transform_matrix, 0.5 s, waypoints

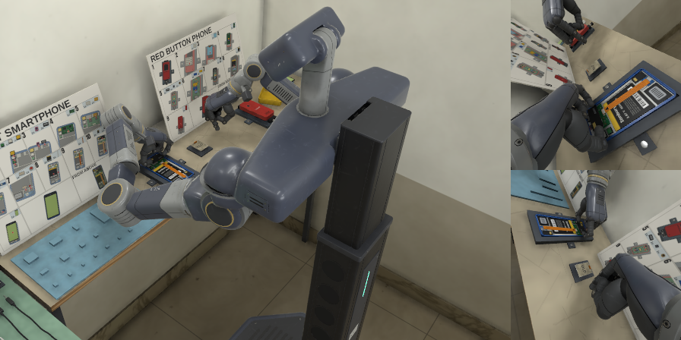R 484 -216 76, 0 0 -100, 77 64 0, 0, tips 21 44 80, 17 48 125, 6 44 74, -10 40 66, -22 39 60. L 563 -18 20, 3 0 -100, 6 100 0, 26, tips 16 -19 107, 16 -75 108, 6 -44 64, -10 -43 57, -22 -41 52. Base. Camera -434 849 1078, 45 -62 -64, -79 -61 4
right matrix: -0.639 0.769 -0.001 0.484 0.769 0.639 0.000 -0.216 0.001 -0.001 -1.000 0.076; gripper: 0.000; thumb: 0.021 0.044 0.080; index: 0.017 0.048 0.125; middle: 0.006 0.044 0.074; ring: -0.010 0.040 0.066; little: -0.022 0.039 0.060
left matrix: -0.998 0.060 0.027 0.563 0.060 0.998 -0.003 -0.018 -0.027 -0.001 -1.000 0.020; gripper: 0.026; thumb: 0.016 -0.019 0.107; index: 0.016 -0.075 0.108; middle: 0.006 -0.044 0.064; ring: -0.010 -0.043 0.057; little: -0.022 -0.041 0.052
base: 0.000 0.000 0.000

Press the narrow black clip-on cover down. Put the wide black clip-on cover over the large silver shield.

right matrix: -0.639 0.769 -0.001 0.484 0.769 0.639 -0.001 -0.215 0.000 -0.001 -1.000 0.075; thumb: 0.021 0.045 0.080; index: 0.017 0.049 0.125
left matrix: -0.999 0.043 0.026 0.563 0.043 0.999 -0.002 -0.019 -0.026 -0.001 -1.000 0.016; gripper: 0.010; thumb: 0.016 -0.023 0.106; index: 0.017 -0.070 0.107; middle: 0.006 -0.044 0.065; little: -0.021 -0.041 0.052
